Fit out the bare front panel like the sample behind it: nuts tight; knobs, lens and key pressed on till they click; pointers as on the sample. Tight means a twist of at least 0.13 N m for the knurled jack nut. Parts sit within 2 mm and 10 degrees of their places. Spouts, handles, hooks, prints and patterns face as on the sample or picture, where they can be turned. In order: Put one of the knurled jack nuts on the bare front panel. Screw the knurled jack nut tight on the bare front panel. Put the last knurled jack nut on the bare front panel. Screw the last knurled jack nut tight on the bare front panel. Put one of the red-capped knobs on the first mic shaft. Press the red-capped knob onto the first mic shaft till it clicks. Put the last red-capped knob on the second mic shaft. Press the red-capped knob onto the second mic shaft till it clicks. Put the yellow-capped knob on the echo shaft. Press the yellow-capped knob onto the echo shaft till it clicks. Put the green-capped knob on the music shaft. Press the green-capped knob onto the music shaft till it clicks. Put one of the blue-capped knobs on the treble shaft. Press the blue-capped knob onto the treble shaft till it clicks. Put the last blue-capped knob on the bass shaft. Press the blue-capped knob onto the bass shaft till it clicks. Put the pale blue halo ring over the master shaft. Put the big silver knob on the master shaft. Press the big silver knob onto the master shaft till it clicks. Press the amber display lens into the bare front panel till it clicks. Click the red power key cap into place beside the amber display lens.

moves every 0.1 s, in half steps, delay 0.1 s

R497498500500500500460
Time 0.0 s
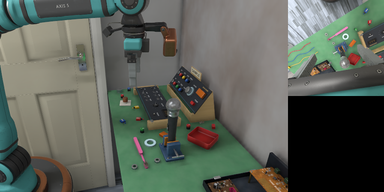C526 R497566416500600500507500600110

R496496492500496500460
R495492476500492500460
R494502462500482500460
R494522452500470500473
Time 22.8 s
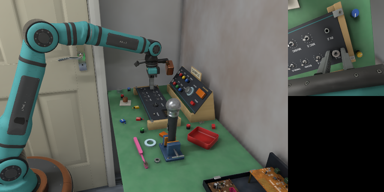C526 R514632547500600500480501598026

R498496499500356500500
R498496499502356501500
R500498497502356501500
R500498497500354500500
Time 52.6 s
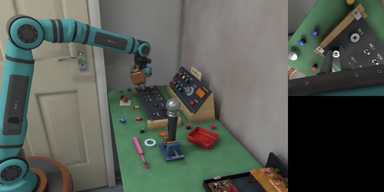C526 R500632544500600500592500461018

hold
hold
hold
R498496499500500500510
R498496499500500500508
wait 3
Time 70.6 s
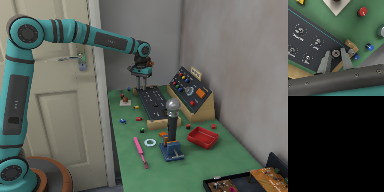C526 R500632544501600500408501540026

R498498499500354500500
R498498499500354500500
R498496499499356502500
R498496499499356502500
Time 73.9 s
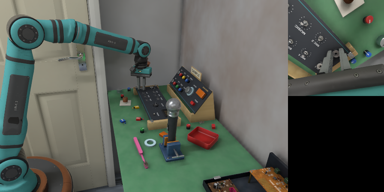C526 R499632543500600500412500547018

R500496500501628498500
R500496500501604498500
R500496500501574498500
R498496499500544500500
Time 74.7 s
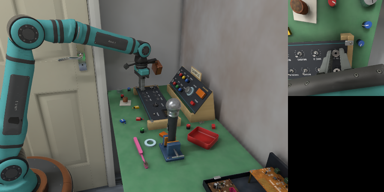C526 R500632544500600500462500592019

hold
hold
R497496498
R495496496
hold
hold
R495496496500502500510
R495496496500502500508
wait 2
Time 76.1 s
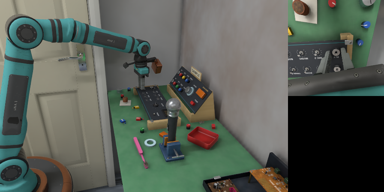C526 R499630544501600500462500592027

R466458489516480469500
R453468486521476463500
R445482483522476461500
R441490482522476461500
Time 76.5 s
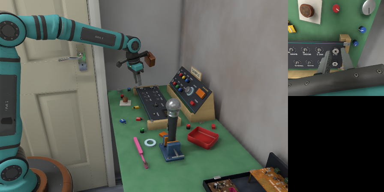C526 R494623542518598510452500588027

R439496484524476463500
R438500485525476464500
R440506487527476465500
R440510487528474466500
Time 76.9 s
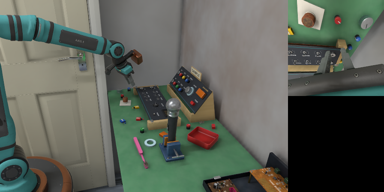C526 R485623540535590526440500580027

R443518489529474469500
R447526490530476470500
R458532493528478474500
R472532494523482477500
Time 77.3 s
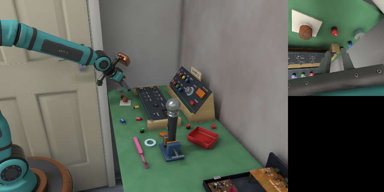C526 R475628539546575548428499569027

R486526495516488482500
hold
R497506498
hold
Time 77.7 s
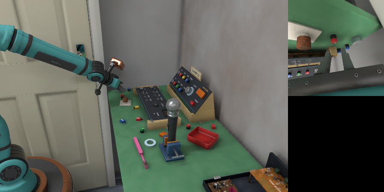C526 R473631538549568555425501566027

hold
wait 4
R500500500
hold
hold
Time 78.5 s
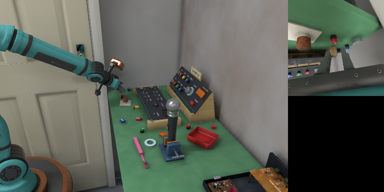C526 R473631538548568556424500566027

hold
hold
R496508499
R496518499
R496530499
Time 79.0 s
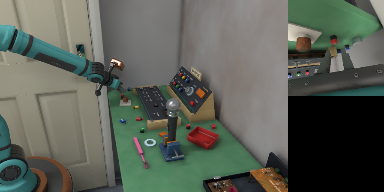C526 R473633538548568556424500565027

R498534499
R498530499
R498522499
R498514499
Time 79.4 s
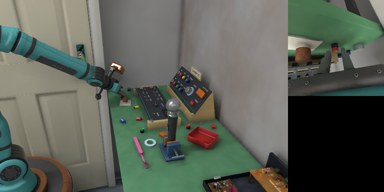C526 R473638538548568556424500565027

hold
hold
R498498499501500498473
hold
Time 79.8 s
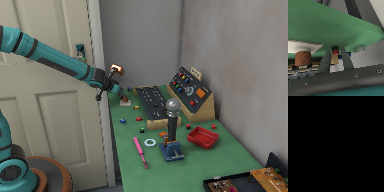C526 R473639538548568556424500565025

hold
hold
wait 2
R500478497500502500500
R502460497500506500500
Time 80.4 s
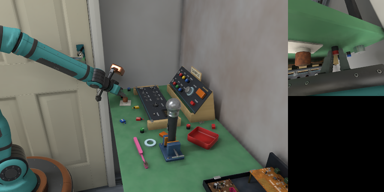C526 R473639538549567556424500566015

R510448497500514500500
R515448497500522500500
R525452497500526500500
R531456496500528500500
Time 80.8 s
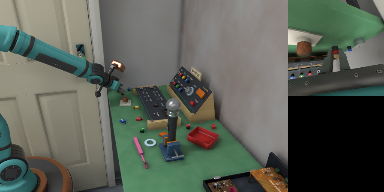C526 R475632538553567552430500571015

R536462495500530500500
R542464494501530498500
R550468493501534498500
R559468492501536498500
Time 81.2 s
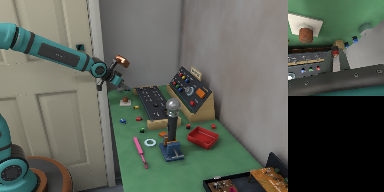C526 R481626537560568542442500582015

R569472492500542500500
R577472491500546497500
R580476491500548497500
R583480491500550497500
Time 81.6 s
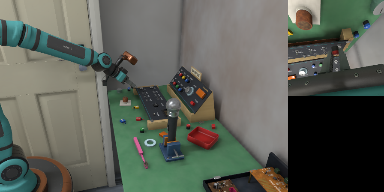C526 R491623536567568530460500591015

R583486491501550498500
R583492491501550498500
R581498489501548498500
R579504490498548499500
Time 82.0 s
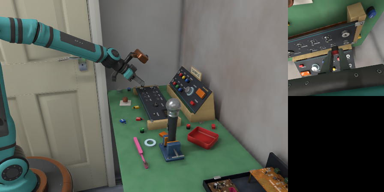C526 R506621535573568508490499599015

R569516490498544499500
R555524491498540499500
R532520494500528497500
R515508497
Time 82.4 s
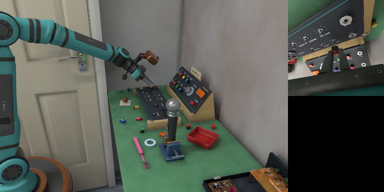C526 R517623534573568491512500599015

hold
R500496497500500500500
hold
R498498499
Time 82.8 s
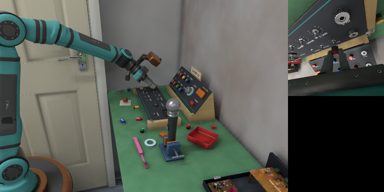C526 R519625533573567486518500598015

hold
R498502499
R498510499
R498518499
R498520499
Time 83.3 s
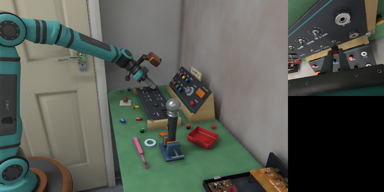C526 R519626533573567487518500598015

R498518499
hold
hold
hold
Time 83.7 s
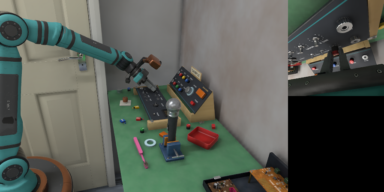C526 R519629533573567487518500598015

R500500497502500501510
R500500497502500501506
hold
hold
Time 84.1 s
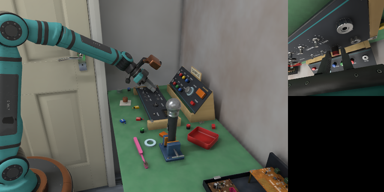C526 R519629533573567487518500598021

R497492500
R496480499
R496466499
R494464498
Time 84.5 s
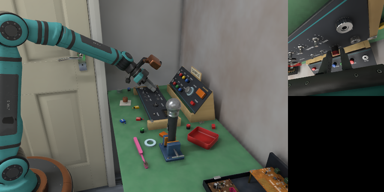C526 R519628534573567487518499598021

R497472498
hold
hold
R498496499
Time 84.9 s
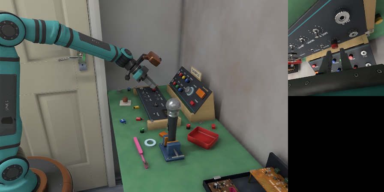C526 R518624533573567487518500598021

R498496499500500500478
hold
hold
hold
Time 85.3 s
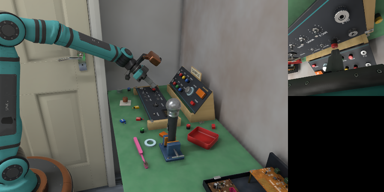C526 R519624533573568487518500598000

R498498499
R498506499
R498512499
R501520498
R504520498
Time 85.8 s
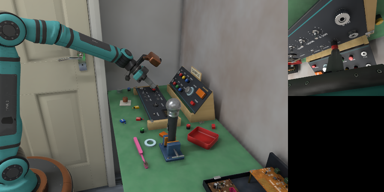C526 R519625533573567487518500598000

R505526496
R508532496
hold
R505532496
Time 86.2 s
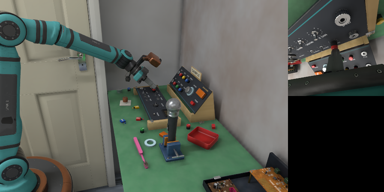C526 R519626533574566487518499598000

hold
hold
hold
R500508497
R499482494500500507523
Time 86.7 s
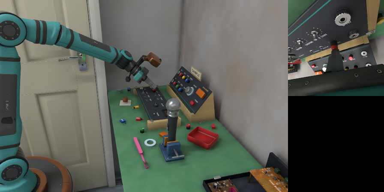C526 R519626533575565487518499598000

R506448479500494507500
R517416458499486504500
R527408425502480501500
R541428400502476501500
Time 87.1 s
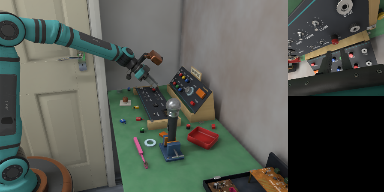C526 R521620531573568489515500599023

R553454385500476500500
R558470375500476500500
R559482371500476500500
R559490371500476500500
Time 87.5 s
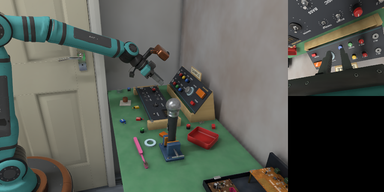C526 R530611511573568500500500600023

R557498370500476500500
R559504371500474500500
R559512371500474500500
R557520373500474500500
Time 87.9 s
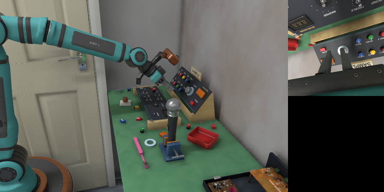C526 R538611493572569509487499599023

R556532374498476499500
R555544379498476499500
R550560389498476499500
R544574403500476500500
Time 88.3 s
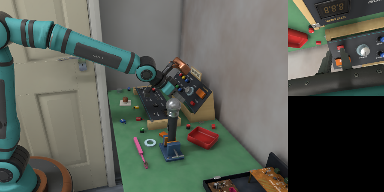C526 R549617470569569520472500596023

R530578432500480500500
R519570459500484500500
R506546482
hold
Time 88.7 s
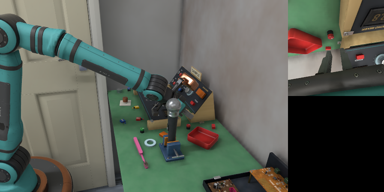C526 R554630459566569528461500592023

hold
hold
hold
hold
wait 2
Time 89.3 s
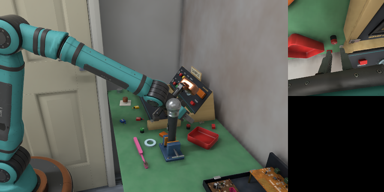C526 R554631459566569529461500592023

R499496502
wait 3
R498508499
R498520499
R498532499
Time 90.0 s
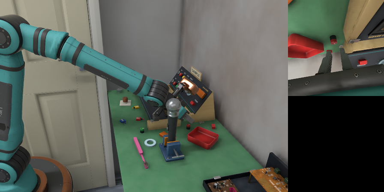C526 R554633459566569529461500592023

R497538500500498500500
R497534500
R497526500
hold
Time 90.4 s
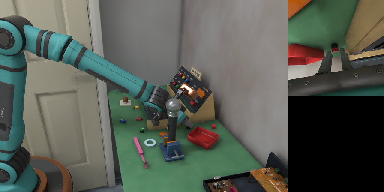C526 R554639459566569529460500592023

hold
hold
R500498500500500500477
hold
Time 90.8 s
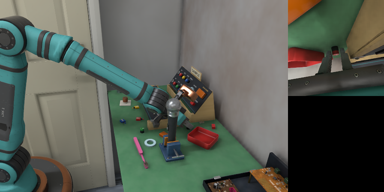C526 R554639459566569529460500592018

hold
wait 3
R498474499
R496450502
R487418513
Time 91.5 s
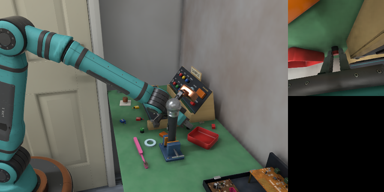C526 R554638459566569529460500592016

R477404530
R459412557500504500500
R442432579500510500500
R433454594500518500500
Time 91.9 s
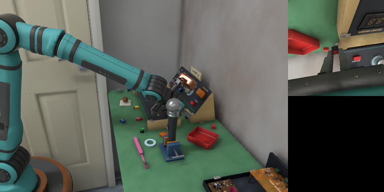C526 R551626463566570529460500592016

R430468598500524500500
R434478593500526500500
R437482585501526498500
R439488582501526498500
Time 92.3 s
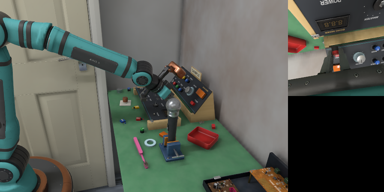C526 R541620478569570521471500596016

R439488582501526498500
R436492587500526500500
R432494592500528500500
R429496596500530500500
